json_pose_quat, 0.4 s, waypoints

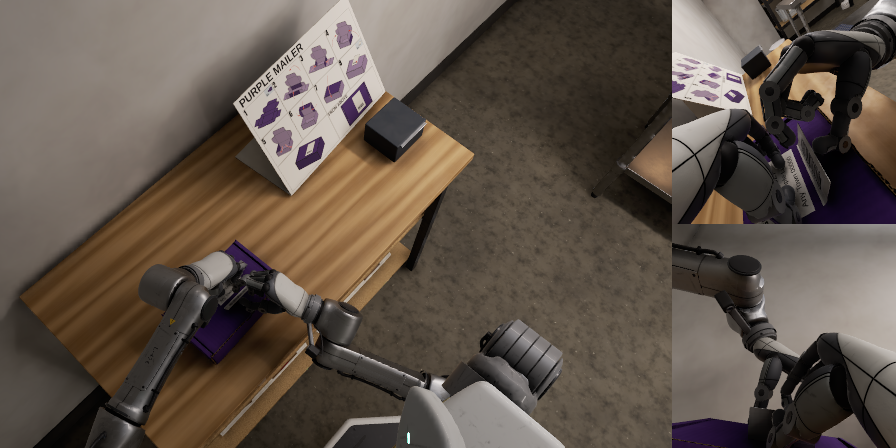R 574 -55 114, 75 56 -35, 50 -14 85, 9, tips 17 33 123, 18 69 124, 7 46 79, -11 43 71. L 618 -59 74, 0 -1 -100, -5 100 -1, 11, tips 17 -31 120, 19 -70 120, 7 -47 77, -11 -44 69. Base. Camera 170 115 1303, 27 -33 -90, -74 -67 2
{"right": {"position": [0.574, -0.055, 0.114], "rotation": [0.145, 0.515, 0.641, 0.550], "gripper": 0.009, "thumb": [0.017, 0.033, 0.123], "index": [0.018, 0.069, 0.124], "middle": [0.007, 0.046, 0.079], "ring": [-0.011, 0.043, 0.071]}, "left": {"position": [0.618, -0.059, 0.074], "rotation": [0.002, -0.023, 1.000, -0.003], "gripper": 0.011, "thumb": [0.017, -0.031, 0.120], "index": [0.019, -0.070, 0.120], "middle": [0.007, -0.047, 0.077], "ring": [-0.011, -0.044, 0.069]}, "base": [0.000, 0.000, 0.000]}

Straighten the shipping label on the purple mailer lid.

{"right": {"position": [0.567, -0.055, 0.126], "thumb": [0.016, 0.032, 0.122], "middle": [0.006, 0.047, 0.080]}, "left": {"position": [0.618, -0.059, 0.065], "rotation": [0.001, -0.023, 1.000, 0.000], "gripper": 0.019, "thumb": [0.016, -0.026, 0.122], "index": [0.018, -0.076, 0.124], "middle": [0.007, -0.047, 0.078], "ring": [-0.011, -0.043, 0.069]}}
